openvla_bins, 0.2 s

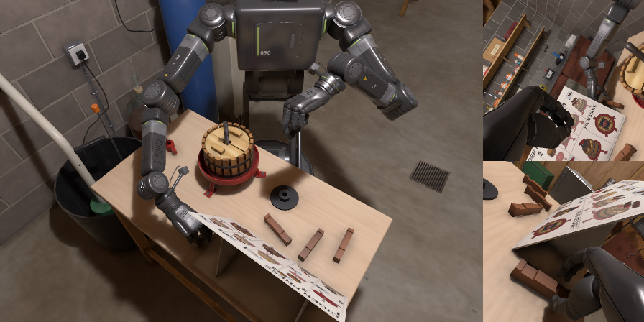R -127 229 989, 18 69 70, 79 32 -52, 30, tips 15 24 124, 23 70 125, 7 70 125, -10 40 66, -22 39 60. L 134 -73 860, -19 90 40, 89 -1 46, 0, tips 15 -43 123, 24 -50 125, 6 -51 125, -10 -41 60, -21 -40 54. Base. Camera 949, -3 -63 -78

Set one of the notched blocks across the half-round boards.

129 134 135 128 128 128 60 128 129 128 128 126 128 128 126 128 128 128 128 128 128 128 128 128 128 128 128 128 0 128 128 128 128 128 128 128 128 128 128 128 128 128 128 128 128 128 128
